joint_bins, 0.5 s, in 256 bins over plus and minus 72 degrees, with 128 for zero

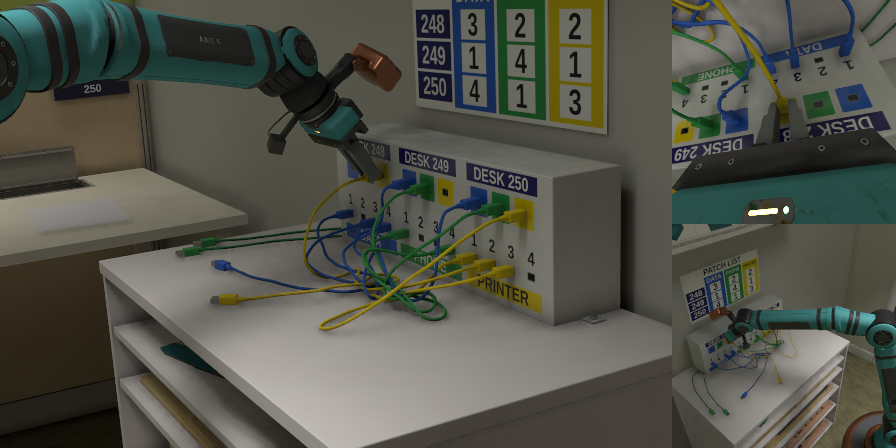R joints -11 14 86 -22 49 38, 912 107 145, 57 -17 -80, 29 96 0, 13. Camera -194 -963 436, 67 70 -24, 71 -70 -6

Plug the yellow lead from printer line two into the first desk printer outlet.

128 128 128 128 128 128 1
